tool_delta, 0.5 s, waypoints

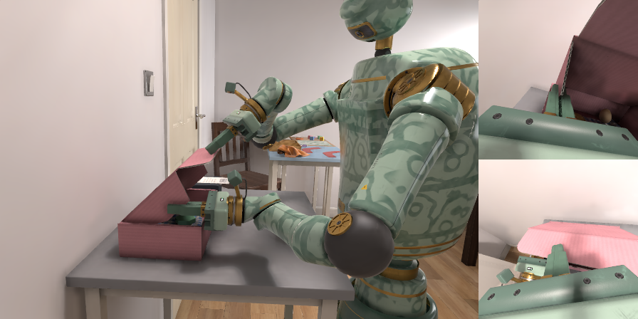R -64 134 796, -73 63 -26, -33 1 94, 0. L -139 252 696, -100 -2 -1, -1 -6 100, 2. Base. Camera 369, 0 20 98, 100 -2 0

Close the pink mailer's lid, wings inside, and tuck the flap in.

R459503542501525500501 L501500501500498500498 B500500500
